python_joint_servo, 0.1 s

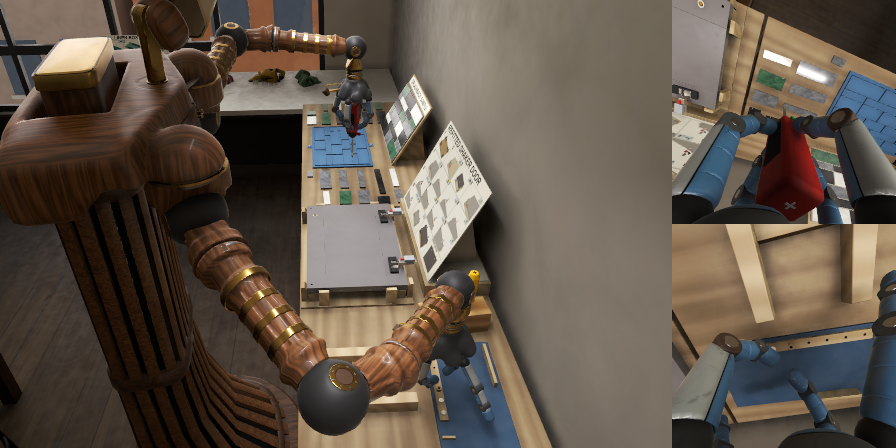R joints 69 78 -104 112 73 -81 21, 591 -371 78, 0 0 -100, 91 40 0, 20, tips 0 -20 163, 146 0 157, 0 20 163, -146 0 157. L joints 79 101 -97 90 100 -83 -24, 618 641 290, 0 1 -100, -83 56 1, 35, tips 0 30 176, 26 -1 176, -2 -24 176, -29 1 176. Torso joints 401. Base. Camera 181 -1121 1097, 17 80 -57, 98 -21 -1
right.servo_j([1.208, 1.361, -1.822, 1.949, 1.280, -1.418, 0.374])
right.gripper.move(0.020)
right.move_thumb(0.000, -0.020, 0.163)
right.move_index(0.146, 0.000, 0.157)
right.move_middle(0.000, 0.020, 0.163)
right.move_ring(-0.146, 0.000, 0.157)
left.servo_j([1.384, 1.762, -1.695, 1.579, 1.748, -1.450, -0.424])
left.gripper.move(0.035)
left.move_thumb(0.000, 0.030, 0.176)
left.move_index(0.026, -0.001, 0.176)
left.move_middle(-0.002, -0.024, 0.176)
left.move_ring(-0.029, 0.001, 0.176)
torso.move(0.401)
base.move(0.000, 0.000, 0.000)

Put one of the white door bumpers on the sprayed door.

right.servo_j([1.226, 1.363, -1.833, 1.933, 1.281, -1.404, 0.290])
right.move_index(0.147, 0.000, 0.156)
right.move_ring(-0.146, 0.000, 0.158)
left.servo_j([1.384, 1.763, -1.694, 1.579, 1.748, -1.451, -0.423])
left.gripper.move(0.021)
left.move_thumb(0.000, 0.008, 0.164)
left.move_index(-0.007, 0.000, 0.154)
left.move_middle(-0.002, 0.005, 0.158)
left.move_ring(0.004, 0.001, 0.155)
